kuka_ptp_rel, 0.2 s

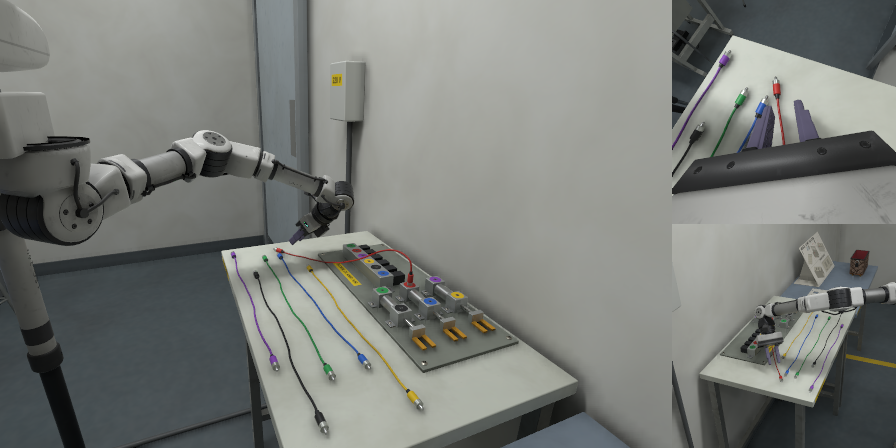R joints -48 99 121 65 -83 -101 41, 742 351 908, -43 56 -71, 80 60 -1, 28. Torso joints 676. Base. Camera 431 -699 1335, 37 87 -33, 92 -38 1

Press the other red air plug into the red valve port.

; hold
